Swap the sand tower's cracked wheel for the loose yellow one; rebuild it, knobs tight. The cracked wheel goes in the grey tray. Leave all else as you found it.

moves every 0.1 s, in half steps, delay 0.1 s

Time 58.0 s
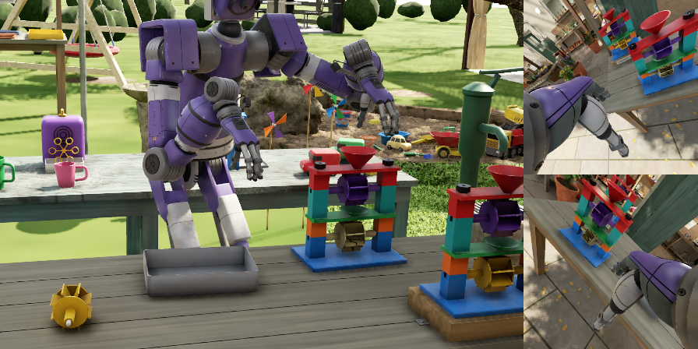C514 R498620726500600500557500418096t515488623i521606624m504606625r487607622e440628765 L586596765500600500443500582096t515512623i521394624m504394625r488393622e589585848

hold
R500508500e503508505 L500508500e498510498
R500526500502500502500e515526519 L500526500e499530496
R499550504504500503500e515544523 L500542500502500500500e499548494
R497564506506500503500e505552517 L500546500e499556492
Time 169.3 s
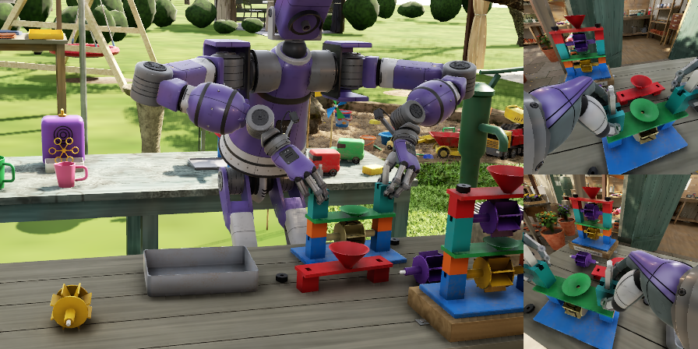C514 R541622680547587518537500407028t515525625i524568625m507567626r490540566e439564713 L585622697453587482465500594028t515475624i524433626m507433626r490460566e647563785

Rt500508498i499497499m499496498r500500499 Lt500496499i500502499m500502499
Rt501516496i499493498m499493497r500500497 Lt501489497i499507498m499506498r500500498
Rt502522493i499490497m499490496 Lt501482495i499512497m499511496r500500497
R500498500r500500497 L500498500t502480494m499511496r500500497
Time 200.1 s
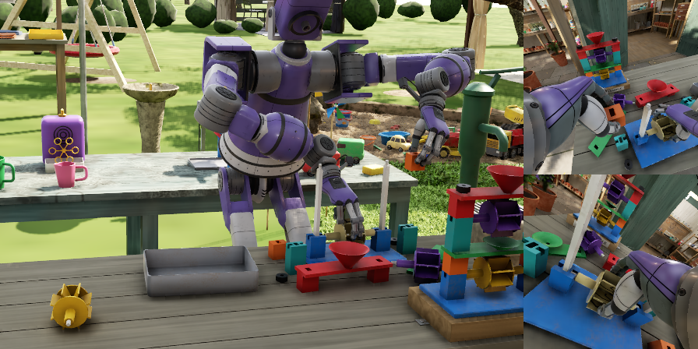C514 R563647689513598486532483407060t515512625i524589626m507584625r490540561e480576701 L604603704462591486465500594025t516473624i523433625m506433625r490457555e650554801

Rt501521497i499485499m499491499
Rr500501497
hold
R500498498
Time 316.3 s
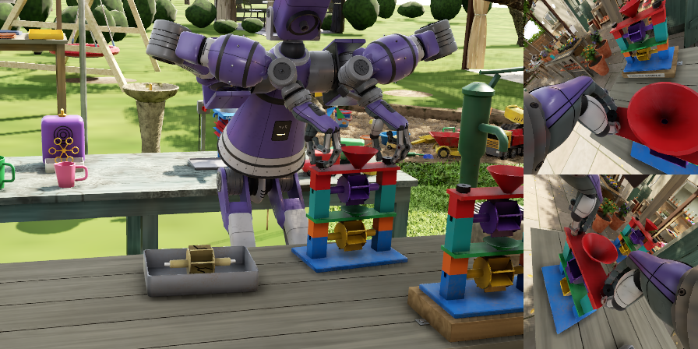C514 R543601681500600500590500457022t515528625i524566626m507565626r490540566e449539709 L585601698500600500408500540024t516473625i524434626m506432625r490460566e619534752

R500500500500496500500t501512496i499493498m499493498r500500497 L500500500502496500500t500493500
R500500500500512500500r500500497 L500500500500512500500t501494498i499504499m500503499
R500498502500530500500t500511497i499493498r500500497e507476505 L502500500500530500500t501488496i499507498m499507498r500499498
R500500500500544500500m500494498r500500497 L502500500500546500500t502482493i499510497m499509496r500500497
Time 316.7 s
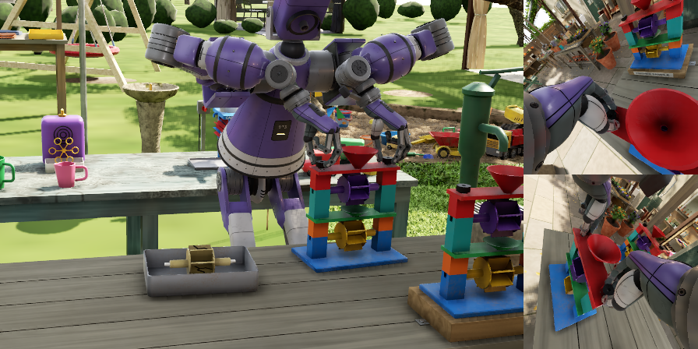C514 R543601681500600500590500457020t515529624i523565625m506563625r490540563e449538709 L584601698500600500408500540020t515469625i524435625m507433625r490460566e619534753

R500500500500560502500r500500497e514486498 L502500500498562500500t501481494m500508497r500500497
R500500500500572502500 L500498500498572500500t500482494m500508497r500500497
R500500500500582500500t501512497r500501497 L500498500500582500500t499482494r500500497e556512557
R502500500500586500500t501514496i499492498m500493497 L502498500500588500500r500500497
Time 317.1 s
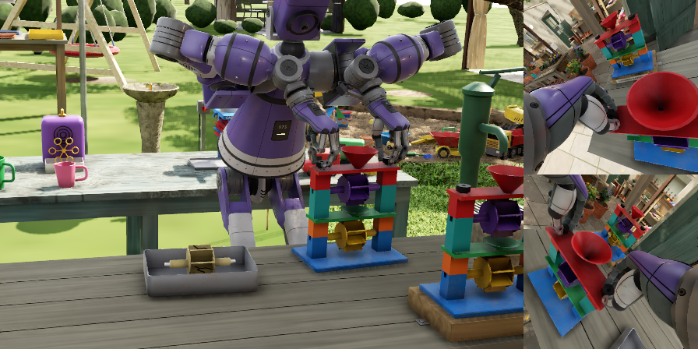C514 R543601681499600500563500422019t515529624i523564625m506562625r490540560e455535708 L585601698500600500435500576018t516468624i524436625m506434625r490460561e629535762

R502500500500590500500t501516495i499491498m500492497r500501498 L502498500500592500500r500499497e556522567
R502500500500590500500t501512497i499494498m500495498r500501498 L502498500500592502500
R500500500500586500500t502514496i499494498m500494498e582482493 L500498500498588502500
R500500500500580500500t502511497i499495498m500495498 L500498498498582502500t500487496i499506498m500506498r500500499
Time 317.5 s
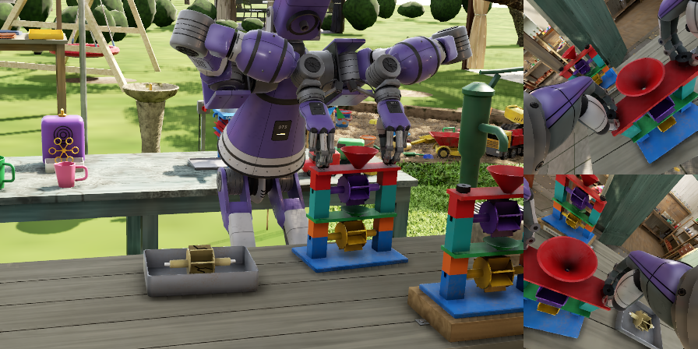C514 R543601681500600500505500400019t514529624i523564625m506562625r490542557e470531706 L585601698500600501493499600018t516468624i524437625m506434625r490459558e639540774

R500500500500568500500t501504499i500498500m500498500r500500501 L500498498498568500500t500495499i500502500m500502500
R500500500500556500500t500499500i500501500m500501500 L500498498500556502500t500501500i500499500m500499500r500500501e508508513
R500500500502540500500t500499500i500501500m500501500 L498498500500540502500t500501500i500498500m500499500r500500501
R500500500502524500500t500499500i500502500m500502500 L498498500500524500500t500501500i500498500m500498500
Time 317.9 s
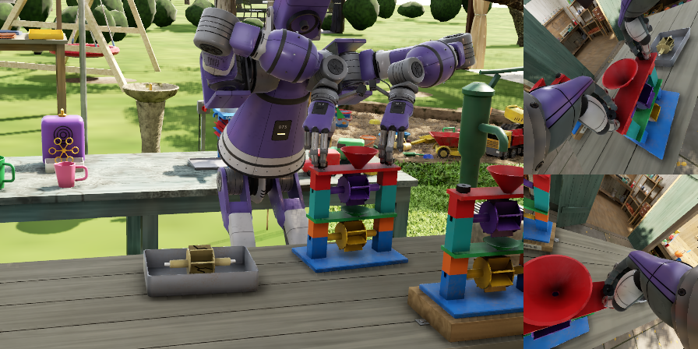C514 R543601681500600499461499408022t514527624i524565625m506564625r490542557e481531705 L585601698500600500538500593021t516471625i524436625m506433625r490459558e641543778

R500500500500504500500t501498500i500503500m500502500e508494503 L500500500500506500500t500501500i500497500m500497500
R500500500500488500500t501495500i500506500m500507500r500499501 L500500500500488500500t500506500i500494500m500494500r500500501
R500500500500470500500t501492500i500507500m500509500r500499505 L500502500500470500500t499510499i500493500m500493500r500501504
R500500500500454500500t501495500r500499505 L500502500500456500500t499508499m500496500r500501505
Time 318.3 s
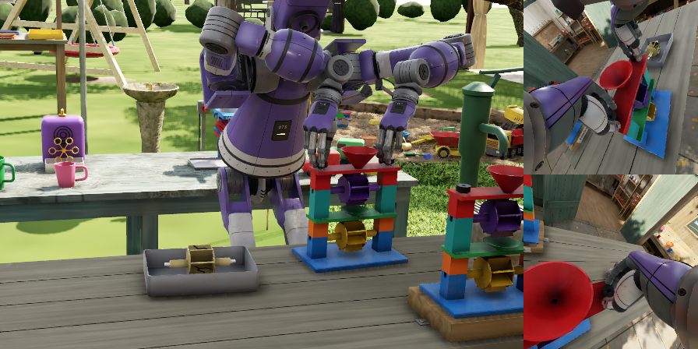C514 R543601681500600500461500408031t514523624i524570625m507569625r490541558e480530706 L585601697499600500538500593030t516475625i524431625m506428625r490459559e641542778

R500500500500440500500r500499506 L500500500500440500500t499504500m500499500r500501505
R500500500500430500500r500499504e433506504 L498498500500428500500i499499500m500501500r500500504
R498500500500420500500 L498500500500418500500
R498500500500412500500t500503500i500498500m500497500r500500502e418516509 L498500500500410500500t500496500i500503500m500503500e456468445
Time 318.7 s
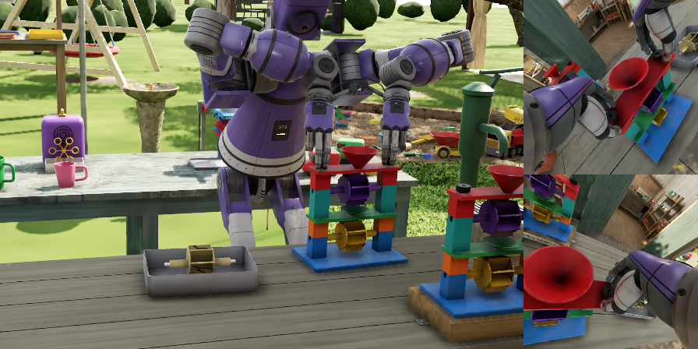C514 R543601681499600500505500400039t515519624i524573625m507574626r490540565e467532706 L585601698499600500494500600039t515481624i524427625m506426625r490460565e637539772

R498500500502412498500t500505500i500496500m500495500 L498500500500410500500t500494500i500505500m500505500
R500500500500410498500i500496500m500495500 L500500500500408498500m500505500e439470434
R500500500500414498500t500504500i500496500m500494500 L500502500502412500500t500495500i500505500m500505500
R500500498500422500500t500503500i500496500m500494500 L500500500502420500500t500495500i500505500m500505500
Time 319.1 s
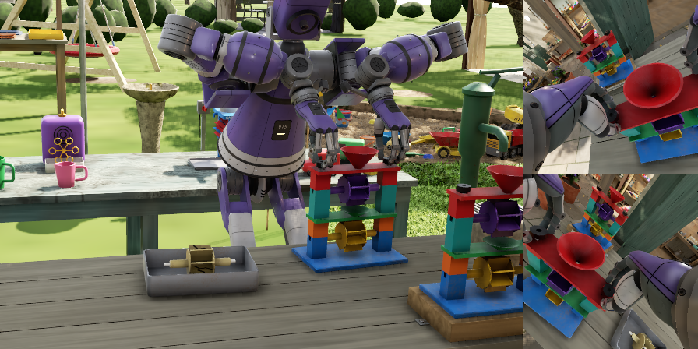C514 R543601681499600500563500422030t515524624i524569625m507569626r490540566e453537708 L585601697500600499436500577029t515475625i524431625m506431625r490460566e626534760

R500500498500434500500t500503500i500496500m500494500e475518504 L500500502502432500500i500499500m501500500
R500500500500444498500t500503500i500496500m500499499 L500500502500444498500t500495500i500498500m500499500
R500500500500462498500t500504500i500496500 L498502500500462498500t501496499i500503500m500503499e468494475
R500500500500478500500t500501500i500501500 L498500500500476500500t501490497i499508499m499507498r500500498
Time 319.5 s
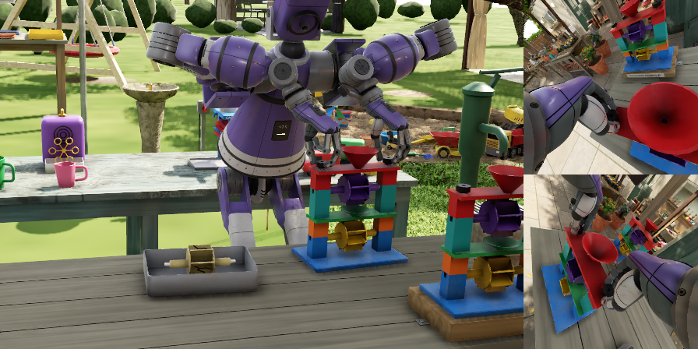C514 R543601681500600500590500457023t515527624i524566625m506565625r490540566e449541709 L585601698500600500409500540024t515471625i524432625m506432626r490460566e618533752

R500500500500494500500t500505499i499497499m500495499r500500499 L500500500500494500500t502484495i499510498m500510497r500500497
R500500500500512500500t501512497i499494498m499492498r500500497 L500500500502512500500t502484494i499509497m500510496r500500497
R498500500500530500500t501515496i499492498m499491498 L500500500502532500500t501490497i499505498m500507498r500500497
R498500500500546502500t501512497i499495499m500494498r500500497e512472504 L500500500500546500500r500500497
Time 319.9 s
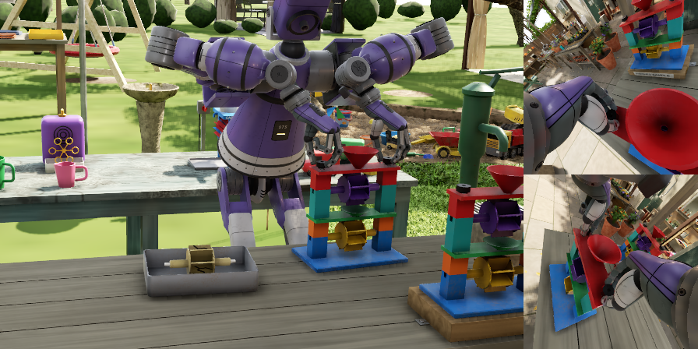C514 R543601681500600500590500457021t515528624i523565625m506563625r490540564e449540709 L585601698500600500408500540019t516469624i524436625m506434625r490460563e619533753

R500500502500560502500i499494499m500493498r500500497 L500498500498562500500r500500497
R500500502500570500500r500500497 L500498500500572500500m500506498r500500497
R500500500500582500500t500512497r500500497e546472493 L500500500500582502500e557512560
R502500500500588500500t500514496i499493498m500492497r500500497 L500500500500588502500t499488497r500499497
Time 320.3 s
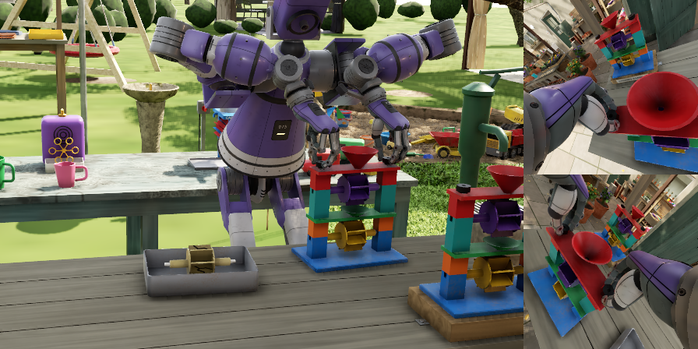C514 R542601681500600500563500422020t515528624i523564625m506563625r490540561e455534708 L584601697500600500436500576019t516470624i524436625m506434625r490460559e629535762

R502500500500588500500t501516496i499492498e572470491 L502498502500590500500
R502500500500590500500t502518494i499492497m500491496r500501498 L502500500500590500500t499489497
R500500500500586500500 L500500500500584500500t500487496i499505499r500499499e537522550
R502500500500580500500r500501499 L500498498498580502500t500486495i499506498m500507497r500498499
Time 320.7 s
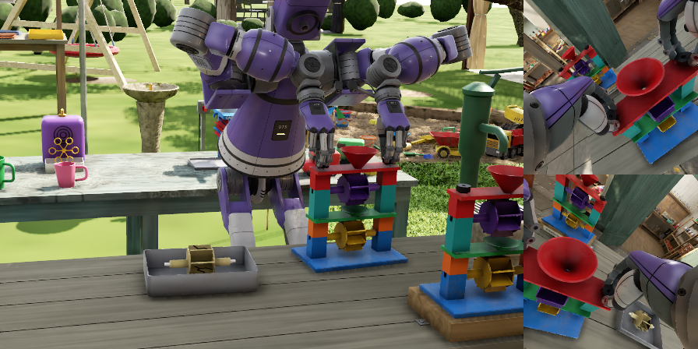C514 R542601681500600500505500400020t514528624i523563625m507563625r490541558e471530706 L585601698500600501493499600019t515470624i524436625m506434625r490459556e638540774

R502500500500568500500i499493498r500501499e565492498 L500498498498568502500t500484495i499507498m500508497
R502500500500556500500t502514496i499495498m499493497 L500498498500556500500t500488497i499505499m500506498
R500500500502538500500t501504499i500498499m500497499 L500498500500540500500t500496499i500501500m500502499r500501500
R500500500502526500500t500499500i500501500m501500500r500499501 L498498500500526500500t500501500i500499500m500499500
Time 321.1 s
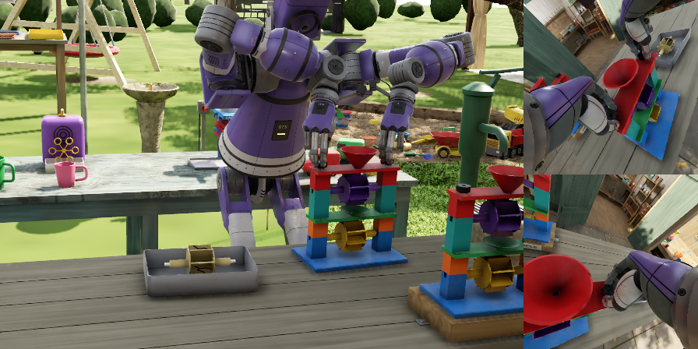C514 R543601681499600499461499408020t514528624i523564625m506563625r490542557e482529706 L585601697500600500538500593020t515470624i523436625m507434625r490457556e641543778

Rt500499500i500501500m500501500 L498498500500512500500t500501500i500498500m500498500
Rt500499500i500502500m500502500 L500500500500506500500t500501500i500498500m500498500
Rt500498500i500502500m500502500 Lt500501500i500497500m500497500
Rt501494500i500506500m500507500r500500501 Lt500506500i500494500m500495500r500501502
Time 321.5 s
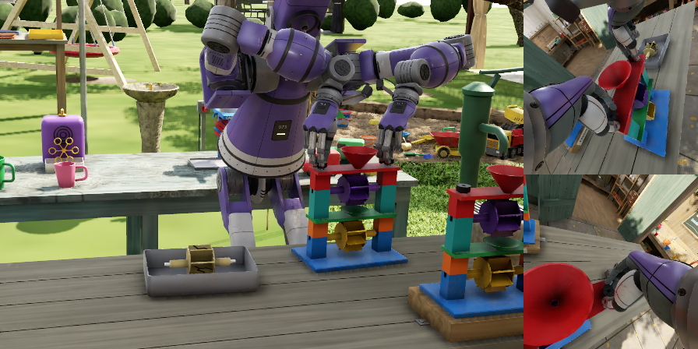C514 R543601681499600500454500411025t514526624i524566625m507565625r490541557e483529706 L585601697500600500546500589024t515472624i523434625m507432625r490458556e641544778

Rt501493500i500507500m500508500r500499504 L500500500t500509500i500493500m500495500r500501505
Rt501496500r500499506 Lt500507500r500501505
Rm499503500r500499506 L500500500500498500500t500503500r500501506
R500502500500494500500r500500504 L500500500500492500500r500501505e498488502
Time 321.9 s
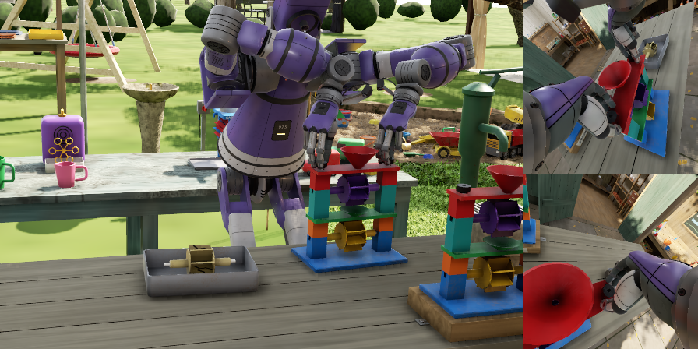C514 R543601681499600500454500411038t515520624i524573625m507573625r490540562e483529706 L585601697500600500546500589038t515480624i523427625m507427625r490459561e641544778

R502502500500484500500 L500500500500484500500r500500504
R500500500500470498500i500501501 L500500500500470500500
R500500500500456498500r500500501e459498502 L500500502500454500500r500500501
R498500500500440500500 L498500502500438500500r500500501
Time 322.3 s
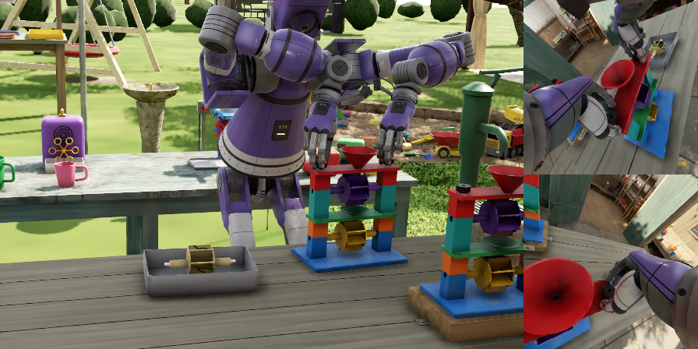C514 R543601681500600500468500405039t515520624i524574625m506574625r490540565e478529706 L585601697499600500531500595039t515480624i523426625m507427625r490460565e640541777

R500500500500428500500e432502506 L498500500500426500500
R500500500500418500500 L498500498500416500500
R500498500500412500500t500502501i500496500m500497500 L498498498500410500500t500497500i500502500m500503500e456470445
R498498500500410498500t500504501i500494500m500495500 L498498500500408500500t500495500i500504500m500505500
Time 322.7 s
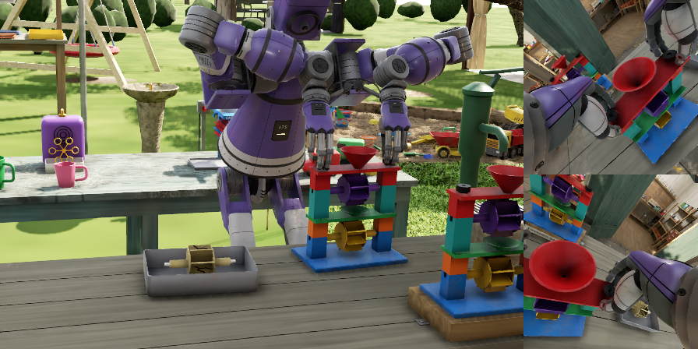C514 R543601681499600500520500402039t515520624i524574626m506574625r490540566e463532707 L585601697499600500478500598039t515480624i523426625m507427625r490460566e634536769

R498500500500412498500t500505500i500493500m500495500e427526511 L500500500502408500500t500495500i500504500m500505500e439472434
R500500500500416498500t500506500i500493500m500495500 L500502500502412500500t500496500i500504500m500505500
R500500498500422500500t500506500i500493500m500495500 L500502500502418498500t500496500i500504500m500505500
R500500498500432500500t500505500i500493500m500495500 L500502502502430498500t500496500i500504500m499500500
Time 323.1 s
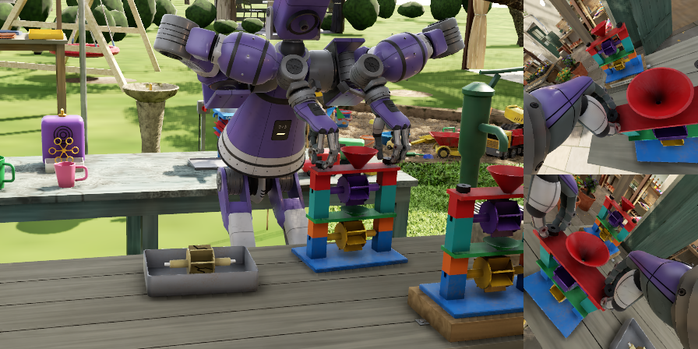C514 R543601681500600500573500431025t515526625i524566626m506567626r490540566e451537709 L585601697499600500425500566028t515475624i523431625m507432626r490460566e623533757

R500500498500444498500t500506500i500498500m500499500 L500500500500444500500t500496500i500504500m500498500e459496465
R500500500500460498500t500505499i499496499m500498499 L500500502500460500500t500496500i500499500
R500500500500476500500t500512496i499493497m500495497r500501498 L500500502500476500500t500500499i500501500m500501500
R500500500500496500500t500518493i498489496m500492496r500500497e502498500 L500502500500496500500t501494498i499504499m500505498r500500499
